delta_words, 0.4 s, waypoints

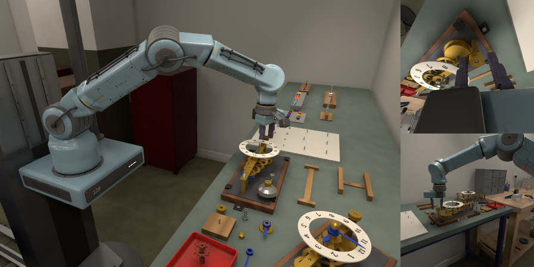R 212 369 791, 0 100 -1, 80 0 60, 34. Base. Camera 461, 0 41 91, 100 0 0

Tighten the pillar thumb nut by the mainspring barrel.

R right 3 away 3 ccw 1 close 34
